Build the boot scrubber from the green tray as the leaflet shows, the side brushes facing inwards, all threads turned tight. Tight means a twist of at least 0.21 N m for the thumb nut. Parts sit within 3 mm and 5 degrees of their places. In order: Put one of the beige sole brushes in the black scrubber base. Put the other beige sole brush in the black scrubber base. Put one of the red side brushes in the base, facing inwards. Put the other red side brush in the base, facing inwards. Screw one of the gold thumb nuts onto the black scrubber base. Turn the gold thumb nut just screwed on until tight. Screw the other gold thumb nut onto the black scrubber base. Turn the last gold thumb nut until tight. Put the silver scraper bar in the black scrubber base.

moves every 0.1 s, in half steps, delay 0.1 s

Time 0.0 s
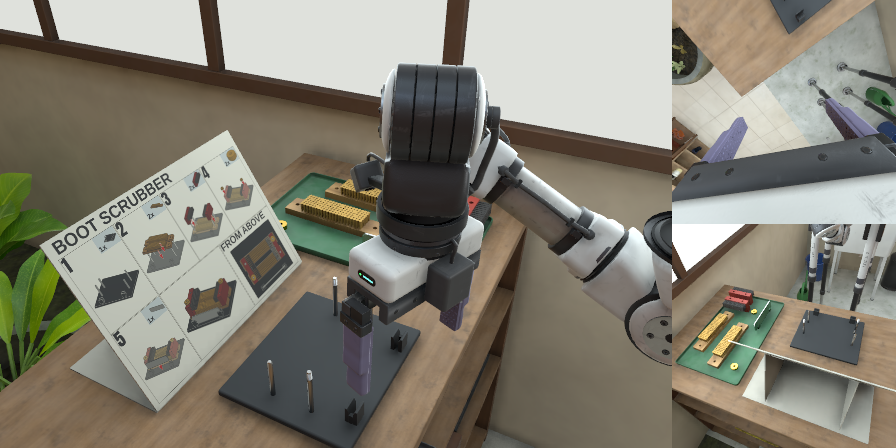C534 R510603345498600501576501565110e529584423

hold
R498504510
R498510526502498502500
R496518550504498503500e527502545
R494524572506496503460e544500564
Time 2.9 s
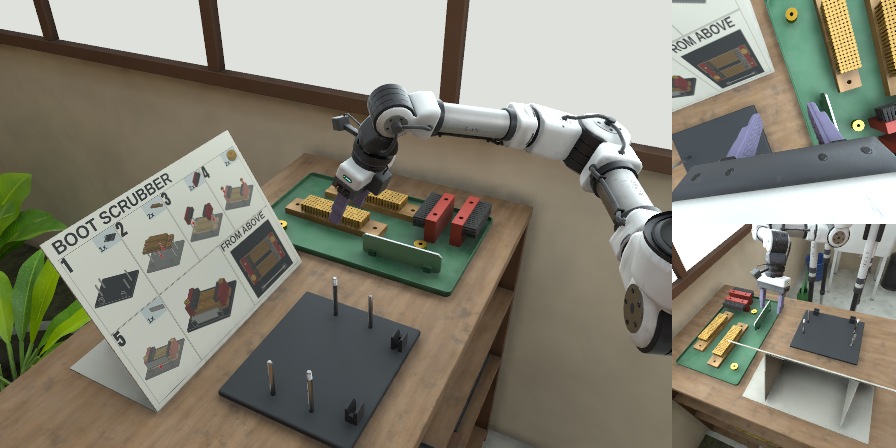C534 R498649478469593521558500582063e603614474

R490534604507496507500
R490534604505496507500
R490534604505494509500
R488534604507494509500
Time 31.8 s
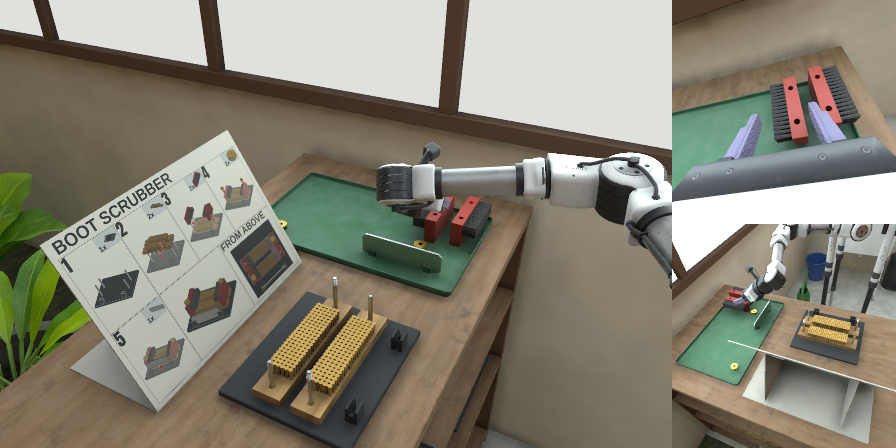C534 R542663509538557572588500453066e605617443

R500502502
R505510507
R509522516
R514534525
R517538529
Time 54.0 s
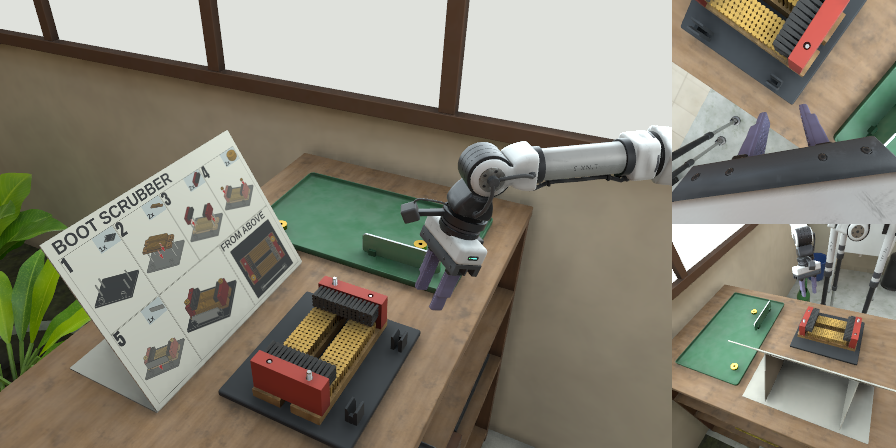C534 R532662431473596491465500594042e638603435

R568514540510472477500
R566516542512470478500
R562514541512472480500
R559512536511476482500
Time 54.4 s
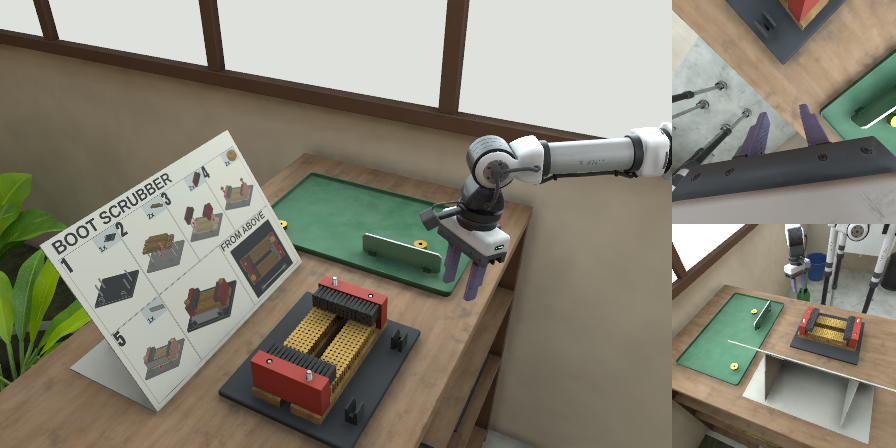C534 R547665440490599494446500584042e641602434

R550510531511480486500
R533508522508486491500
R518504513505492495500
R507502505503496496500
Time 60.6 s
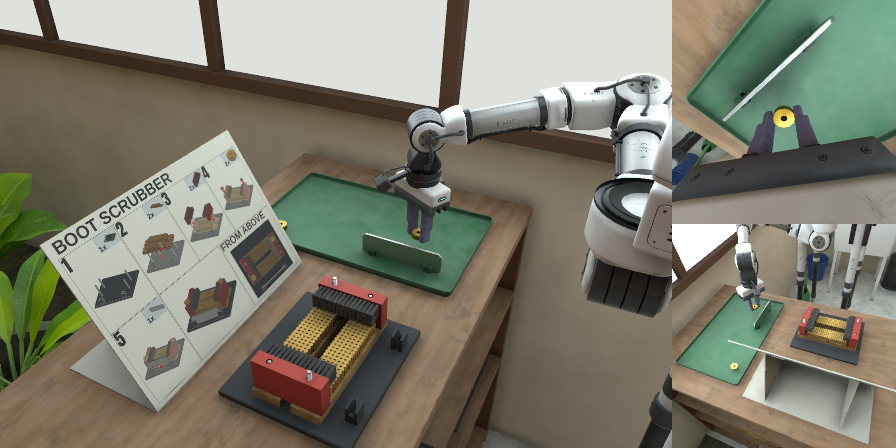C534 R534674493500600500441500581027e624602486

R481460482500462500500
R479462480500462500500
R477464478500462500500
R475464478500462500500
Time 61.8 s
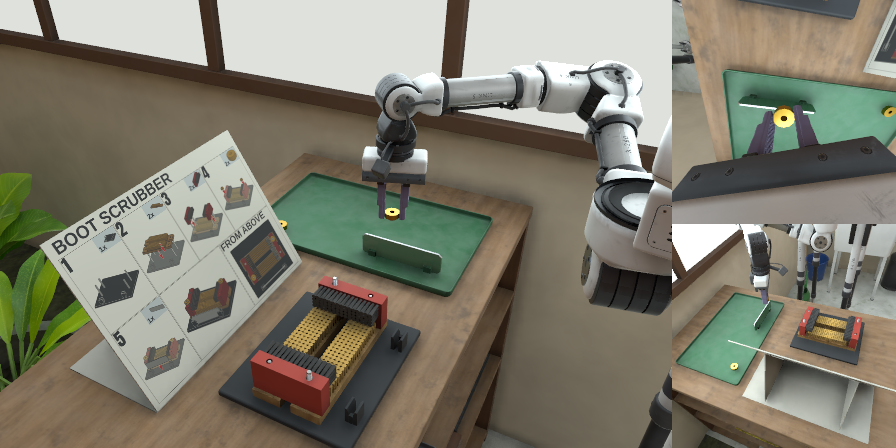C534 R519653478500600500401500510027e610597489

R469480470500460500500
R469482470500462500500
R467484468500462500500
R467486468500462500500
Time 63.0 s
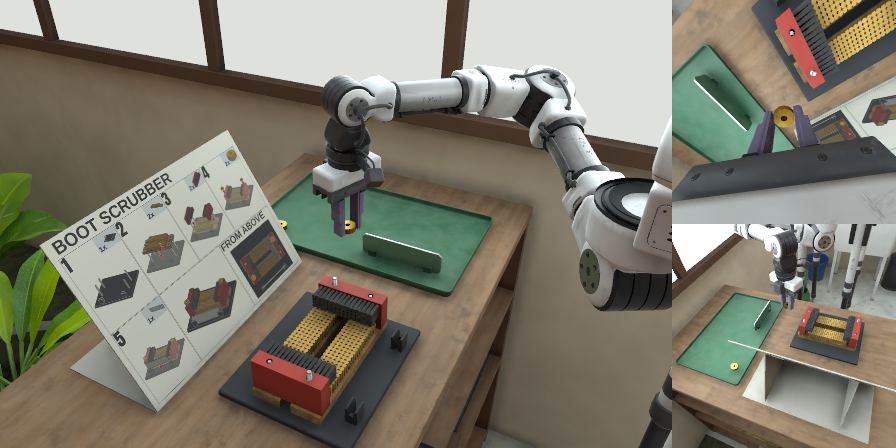C534 R498647459501600500427500432027e582599491

R467514468500460502500
R469518470500460502500
R469520470500462500500
R470522473500464500500
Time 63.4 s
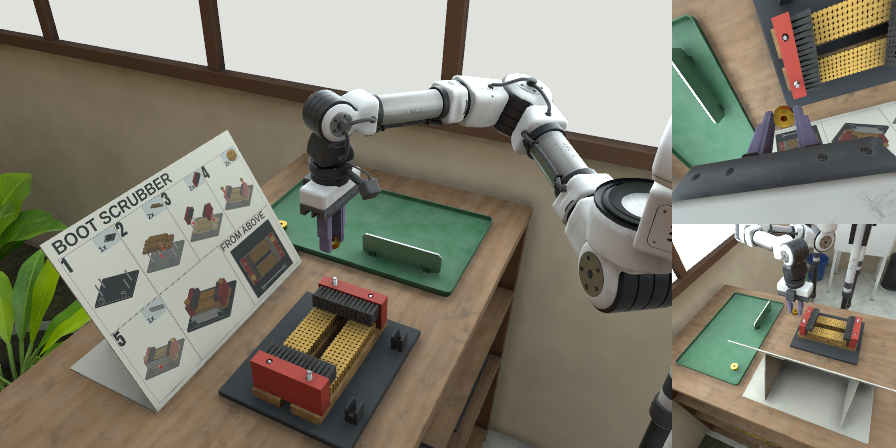C534 R491651452500600499450500414027e573603490

R472522475500464500500
R475518478500468500500
R481514481500476500500
R488510488500484500500
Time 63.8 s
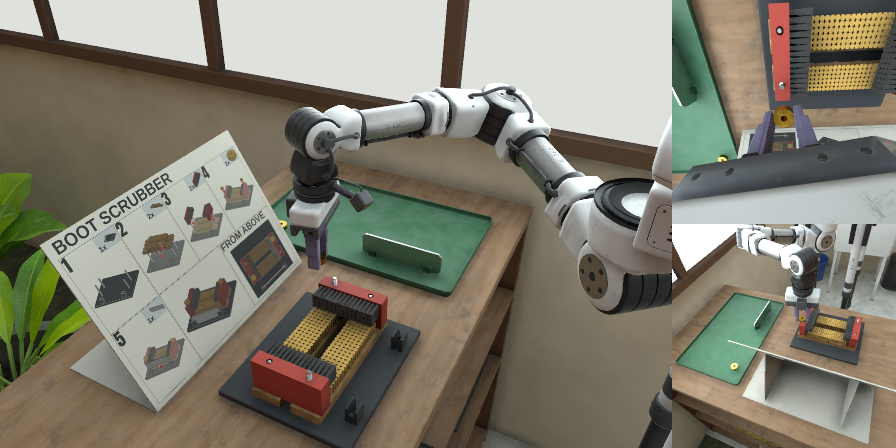C534 R485655447501600499472500404027e565606489

R495504495
hold
R500500500
hold
R502500498
R515502496
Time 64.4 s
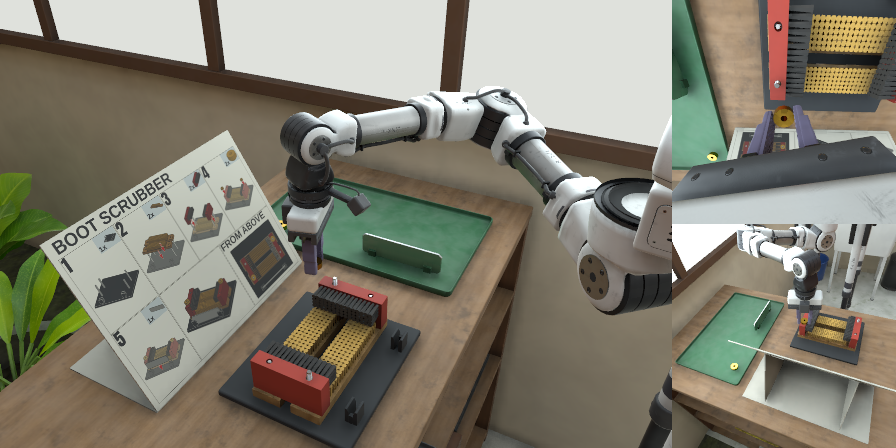C534 R484656446501600499477500403027e563607488

R527502495
R536504494
R538506492500500498500
R527510495
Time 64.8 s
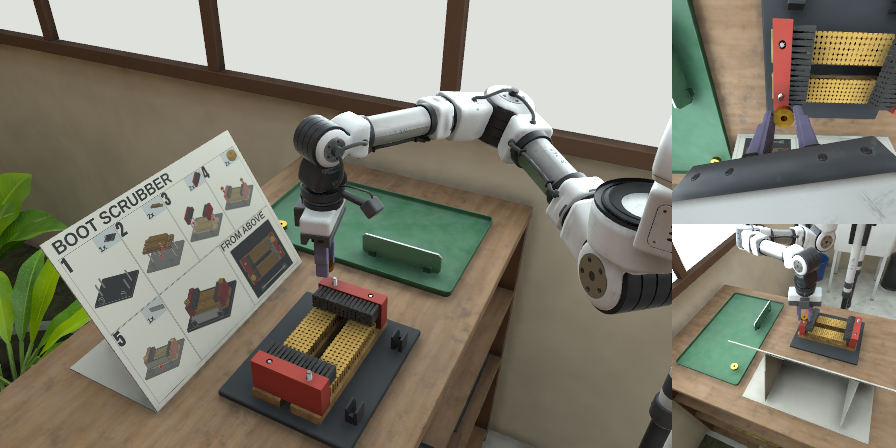C534 R490657444500600500477500403027e567607490

R515514496
R506516499
R502514500
R500512500
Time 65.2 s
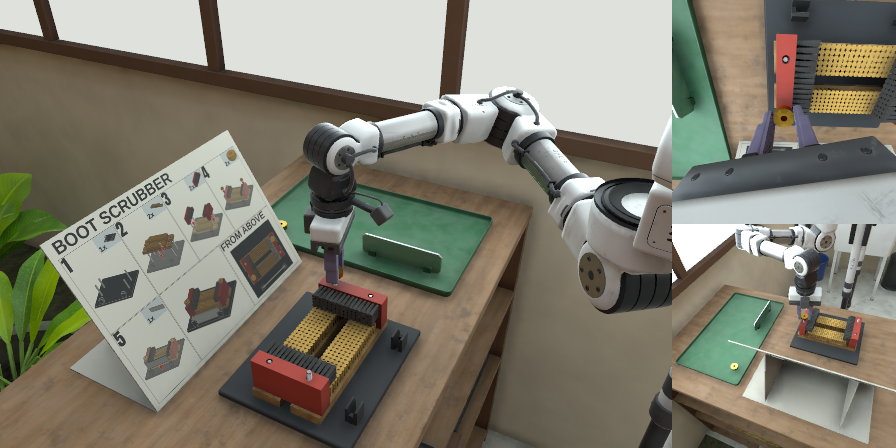C534 R493659444501600500477500403027e569608490

R500510500
hold
R500502500
R500500500
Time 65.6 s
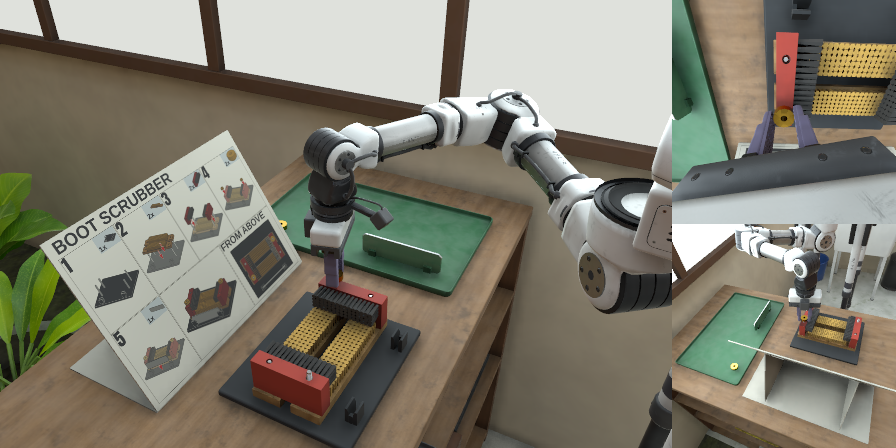C534 R493661444501600500477500403027e569609491

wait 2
R500504500
R500506500500506500500
R500506500500544500500
R500502500500584500500
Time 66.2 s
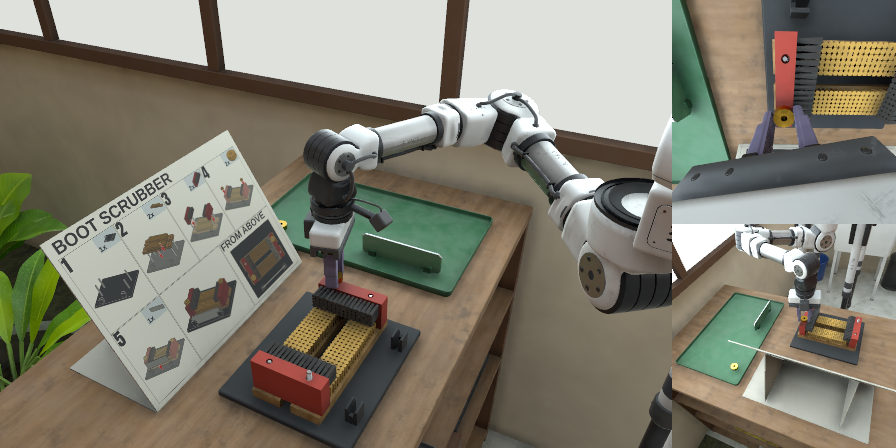C534 R493662444501600499472500404027e569610491

R500502500500604500500
R500502500500608500500e505466493
R500502498500610500500
R500502498500610500500
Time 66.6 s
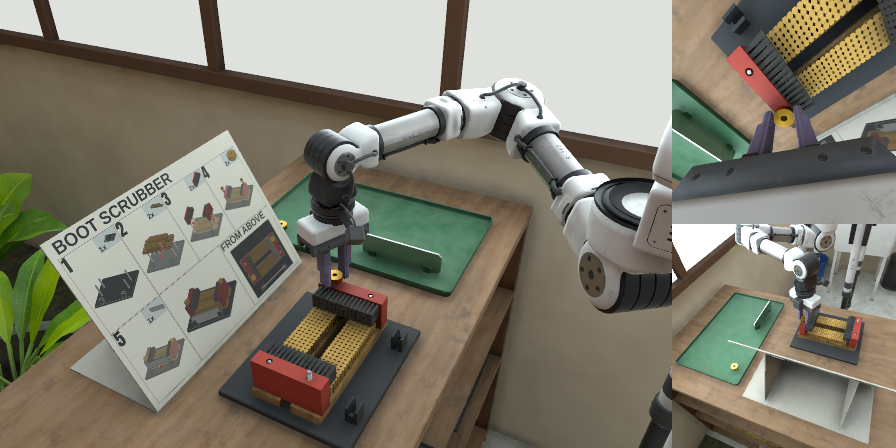C534 R493662444501600499414500449027e570604490

R500502498500608498500
R500502498500608498500
R500502498500608500500e500494498
R500502500500608500500e500502500
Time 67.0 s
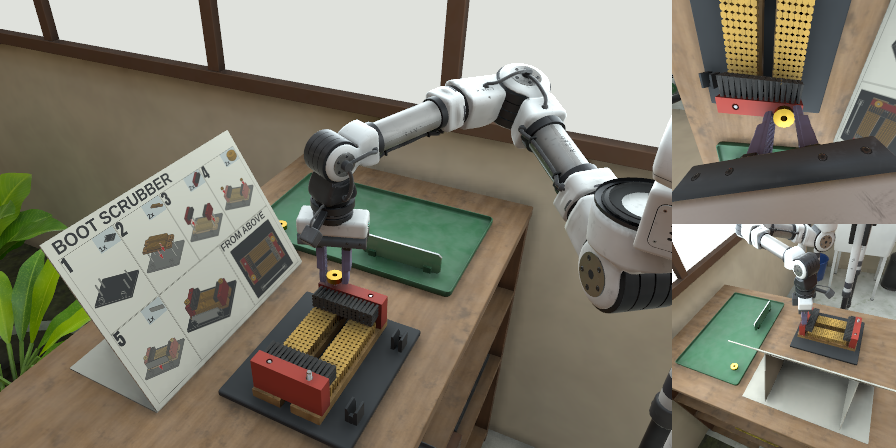C534 R493662444501600500403501526027e571597488

R500502498500608500500e498498498
R500502498500610500500e498506502
R500502498500608500500
R500502498500608500500e500494498
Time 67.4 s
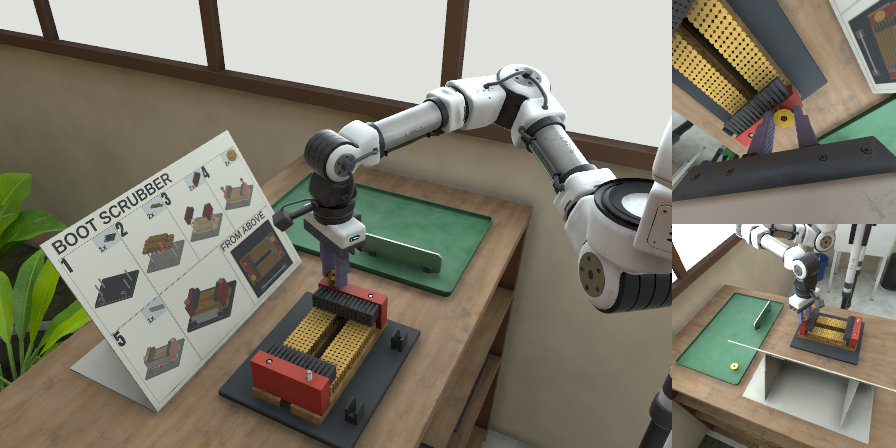C534 R493662444501600500451501587027e571598488

R500502500500608498500e498508502
R500502500500608498500
R500502500500610500500e498502500
R500502500500610500500e500506502
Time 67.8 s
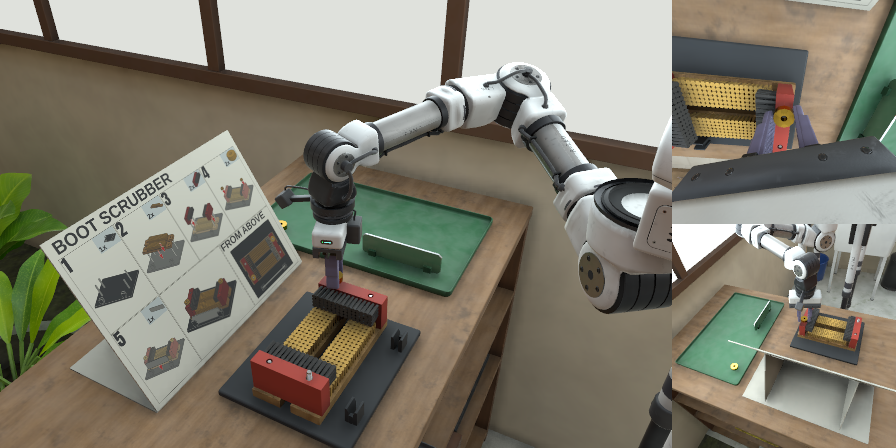C534 R493662444501600500527500596027e571597488

R500502500500608500500
R500502500500608500500e498506502
R500502500500608500500e497512504
R500502500500610500500e498502500
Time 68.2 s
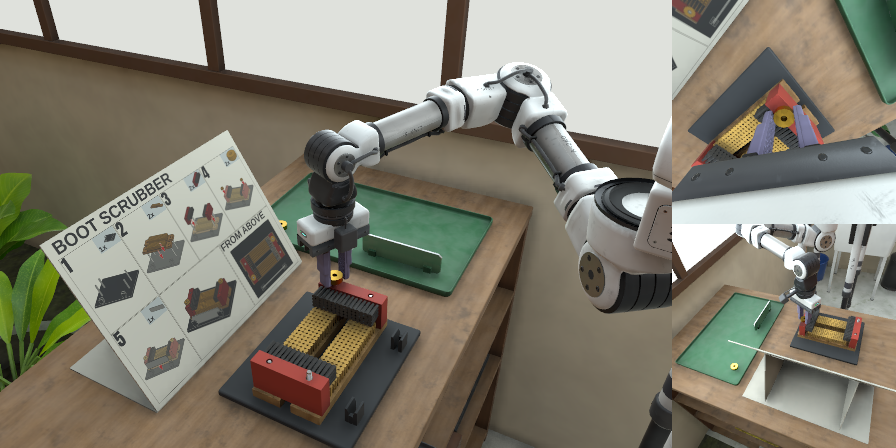C534 R493662444501600499588500548027e571597488

R500502500500610498500e498502500
R500502500500608498500e498500500
R500502500500608500500
R500502500500602500510
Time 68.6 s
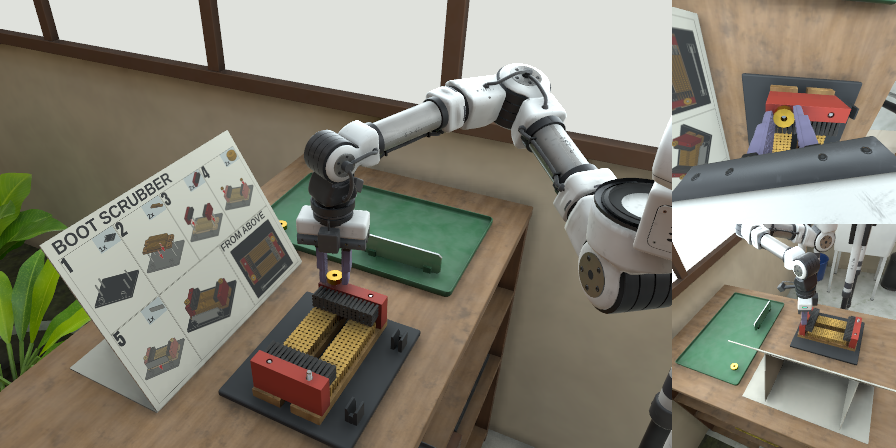C534 R493662444501600499596499471027e571598488

R500502500500566498509
hold
hold
R500500500500492500500
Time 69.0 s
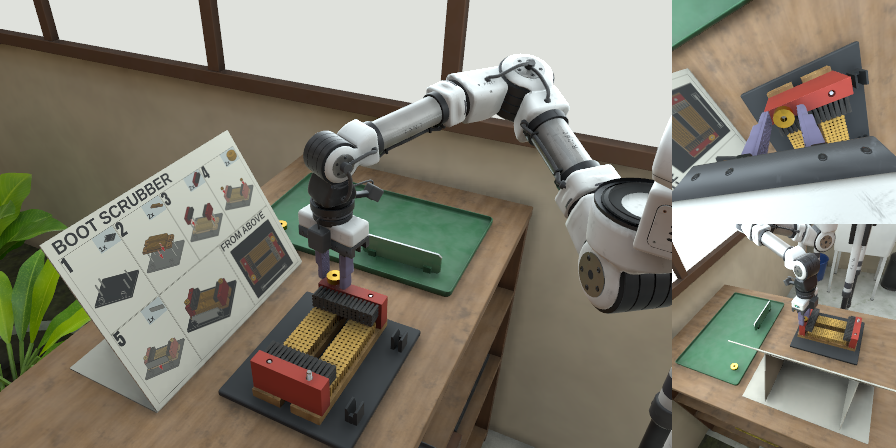C534 R493662444501600499577498437036e572593486

R500500500500456500500
R500500500500416500500
R500500500500396500500
R500500500500394502500e498538512
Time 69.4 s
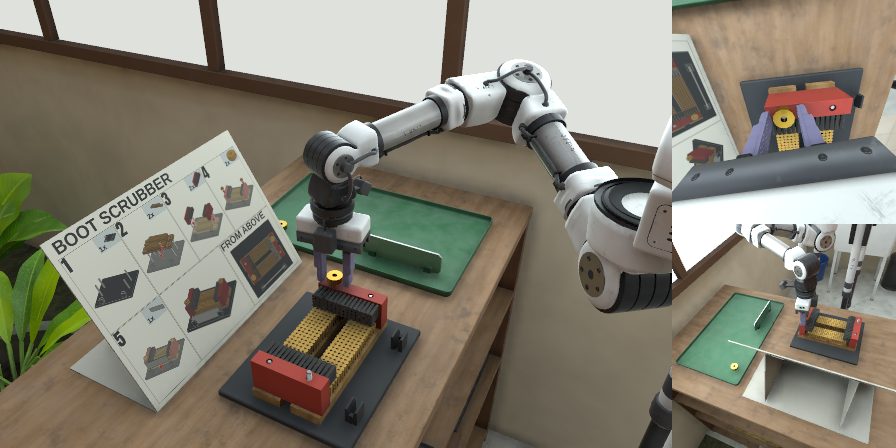C534 R493662444501600500596498473036e571596487

R500500500500394502500
R500500500500392500500
R500500500500392500500
R500500500500392500500
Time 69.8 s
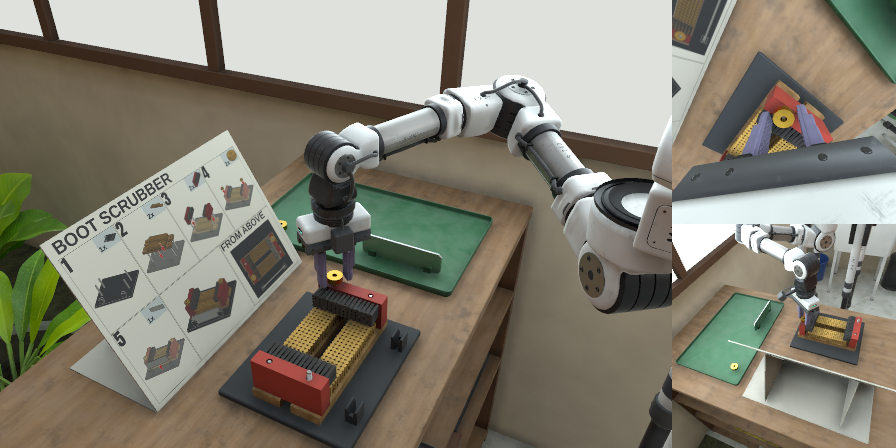C534 R493662444501600500587499549036e571603489

R500500500500394500500
R500500500500394500500e493532505
R500500500500392500500
R500500500500392500500
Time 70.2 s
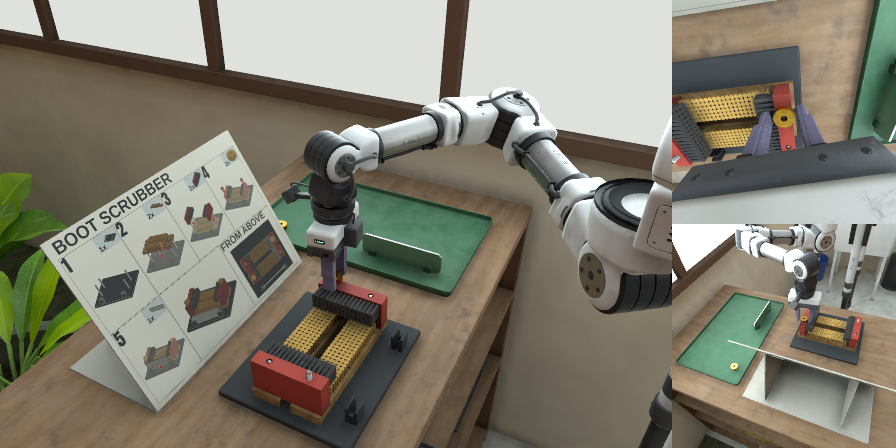C534 R493662444501600500528500596036e570609491

R500500500500392500500
R500500500500394500500
R500500500500394500500
R500500500498392500500
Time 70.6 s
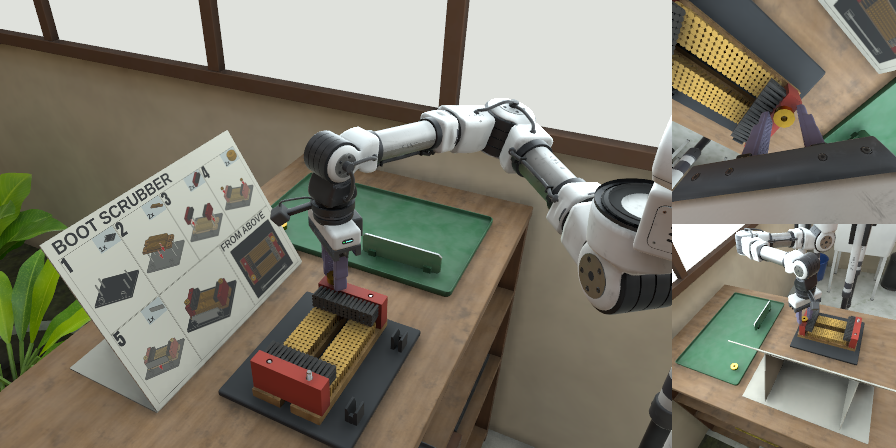C534 R493662444501600500452500588036e569614491

R500500500498392500500e498504500
R500500500500392500500e500486498
R500498500500392500500
R502498500500394500500
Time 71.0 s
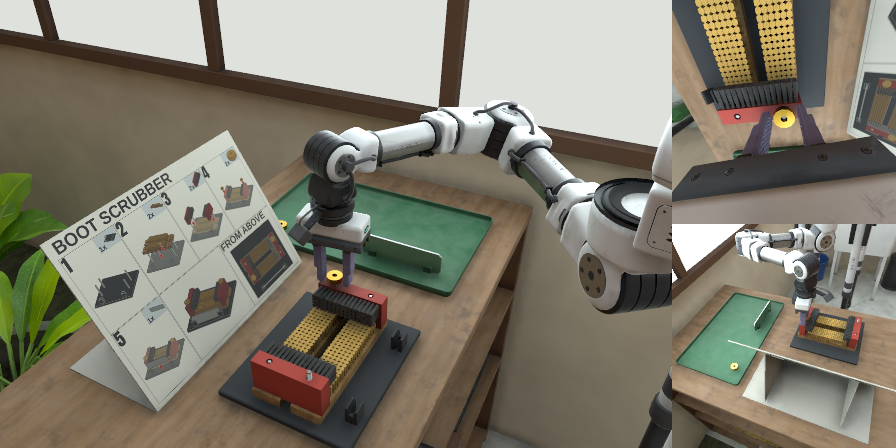C534 R493662444501600500404501527036e568615491

R500500500500394500500
R500500500500392500500e504492501
R500500500500392500500e502484498
R500500500498392500500
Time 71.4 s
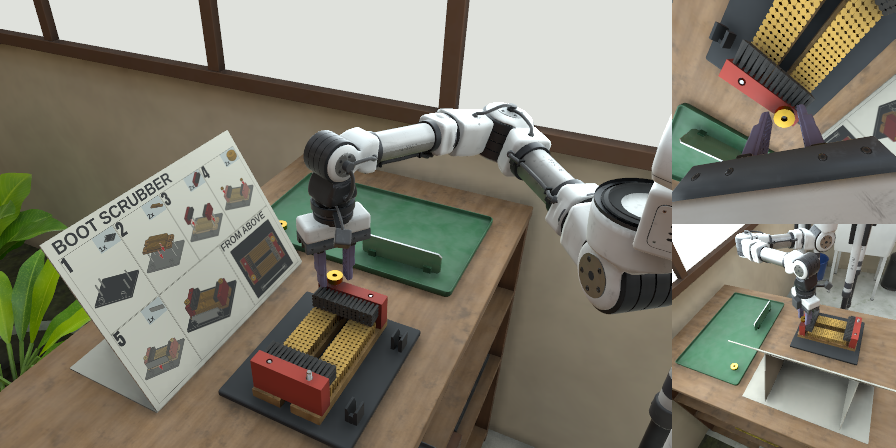C534 R493662444501600500413501451036e568616491

R500500500498392500500
R500500500500394500500e502496500
R500500500500394500500e502482498
R500500500500400500500
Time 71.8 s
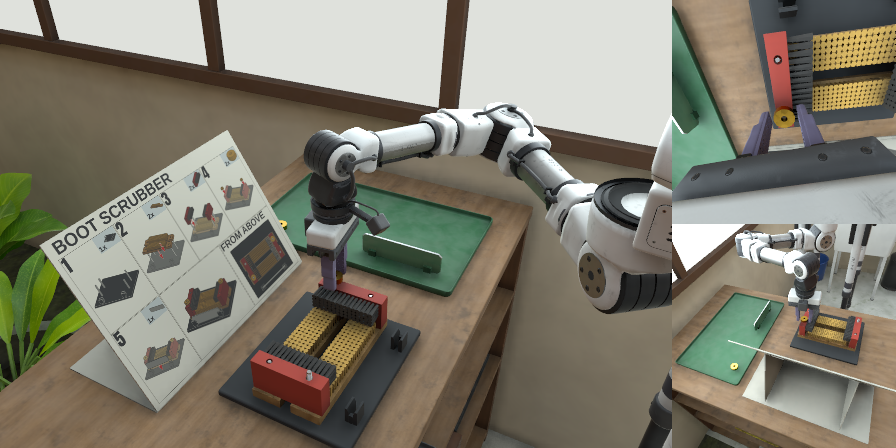C534 R493662444501600500472500404036e568616491

R500500500500436500500
R500500500500476500500
R500500500500496500500
R500500500500500500464
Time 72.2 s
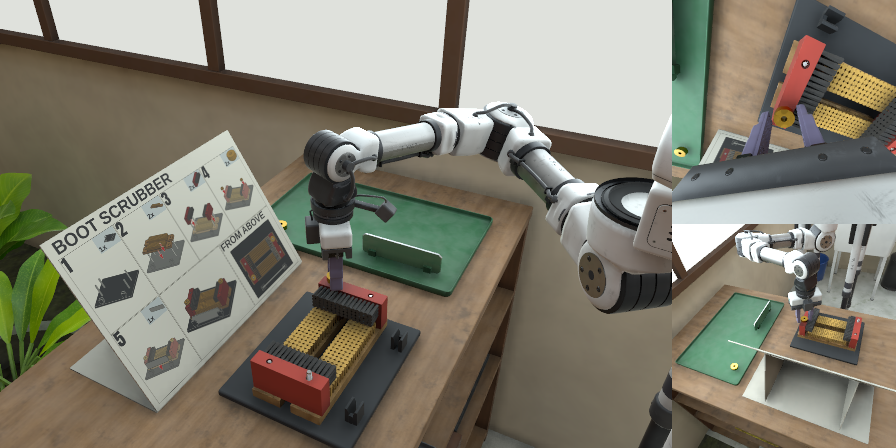C534 R493662444501600500510500401036e568615491

hold
hold
hold
hold
hold
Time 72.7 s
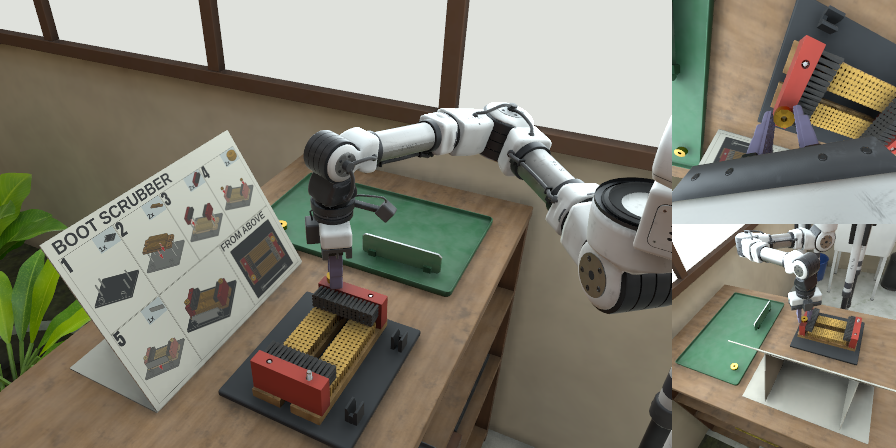C534 R493662444501600500510500401027e568616491

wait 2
R500500500500544500500
R500500500500588500500
R500500500500606500500
R500500500500606500500
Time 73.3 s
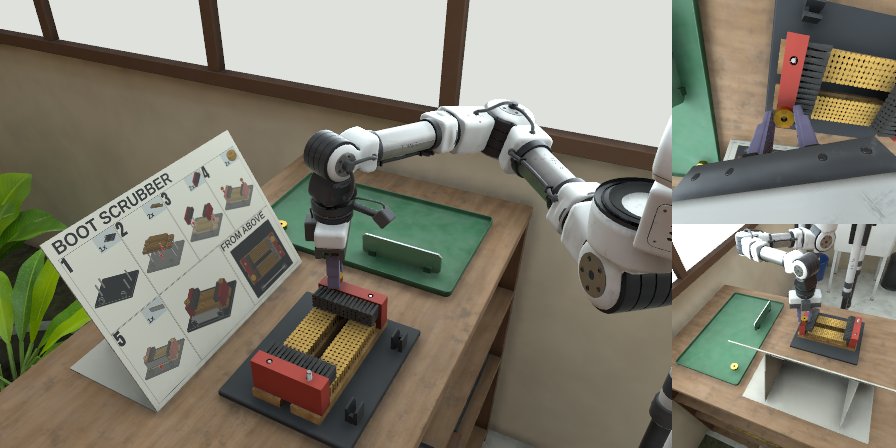C534 R493662444501600500480500402027e569614491

R500500500500606500500
R500500500500608500500
R500500500502608500500
R500500500502606500500
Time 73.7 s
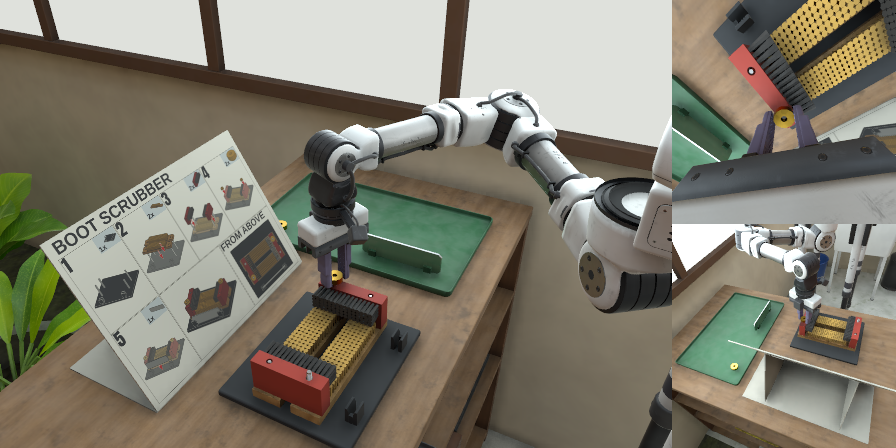C534 R493662444501600499417500445027e570609491

R500500500500606500500
R500500500500608500500
R500500500500608498500
R500500500500608498500
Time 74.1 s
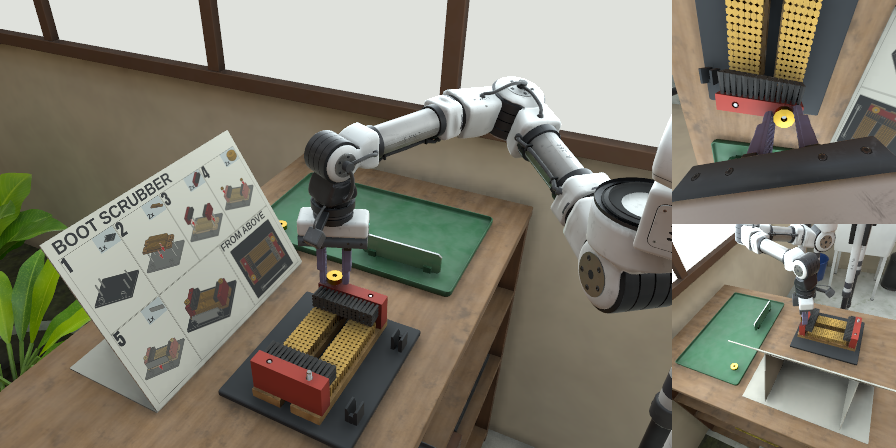C534 R493662444501600500402501519027e571603490

R500500500500606500500
R502500500500606500500e501492496
R502500500500608498500e500500500
R502500500500608498500e498494498
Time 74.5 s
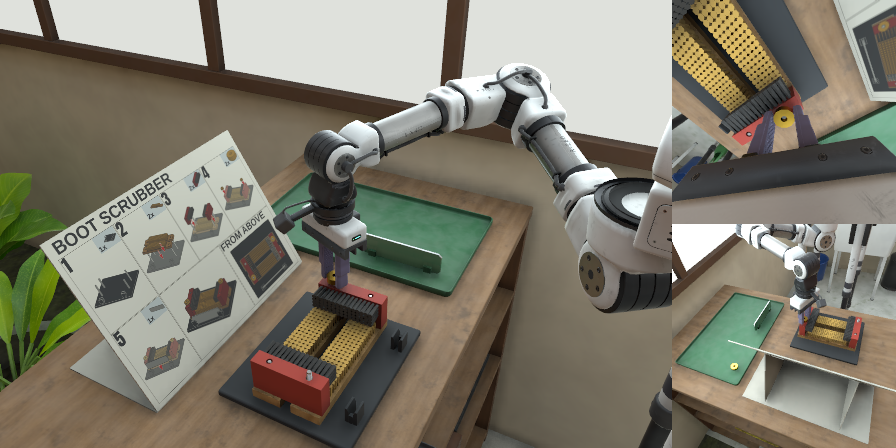C534 R493662444501600500444501583027e571598488

R502500500500608498500e498504502
R502500498500606500500
R502500498500606500500e501492496
R502500498500608498500e498506502
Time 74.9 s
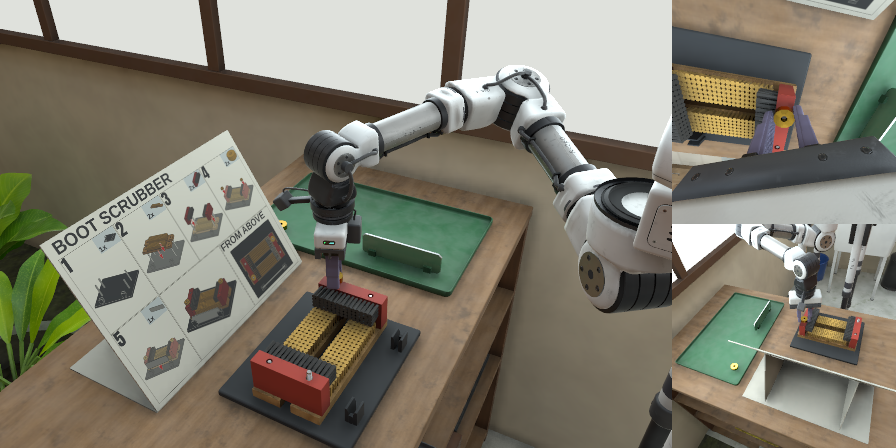C534 R493662444501600500519500598027e571597488

R502500498500608498500
R502500498500606498500e498500500
R502500498500606500500e498508502
R500500498500608500500
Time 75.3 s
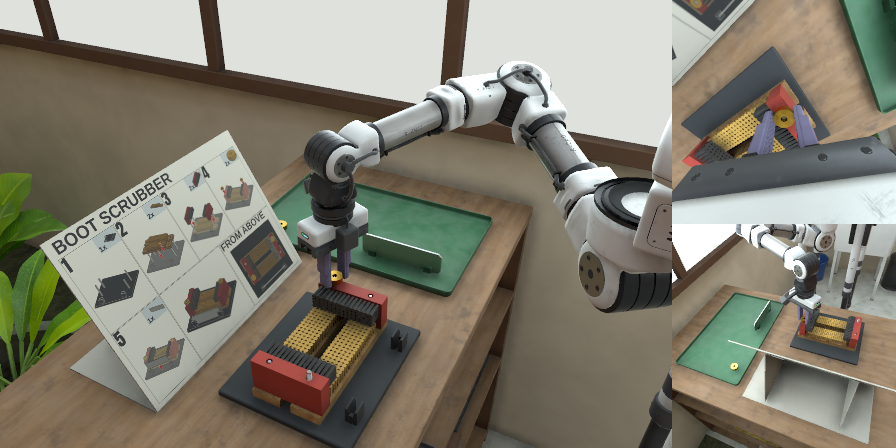C534 R493662444501600500583499556027e571597488

R500500498500608498500e498506502
R500500498500606500500e498508502
R500500498498606500500
R500500498498600500510
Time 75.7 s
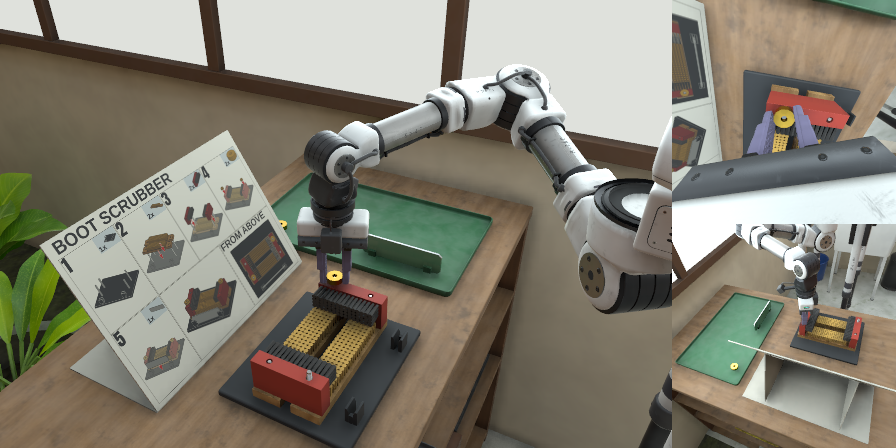C534 R493662444501600500598499481027e571598488

R500500498500564500509
R500498498500524500500
hold
hold
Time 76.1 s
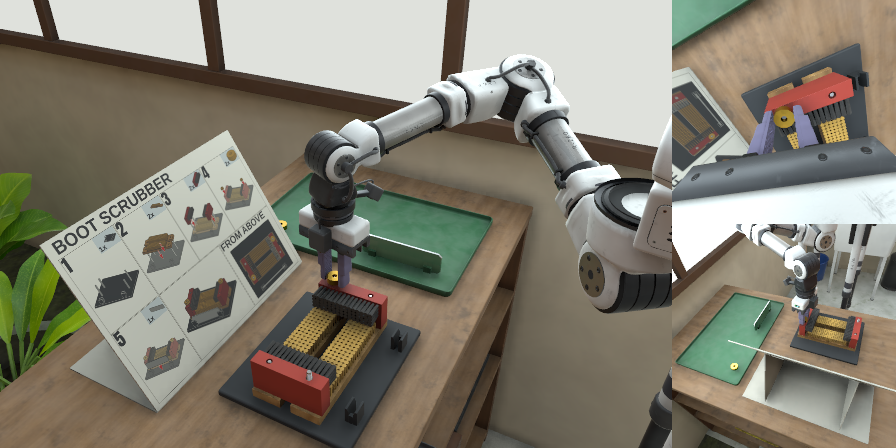C534 R493662444501600500578499438027e572593487

R500500500
R500502500500492500500
R500500500500456500500
R500500500500418500500e496534511
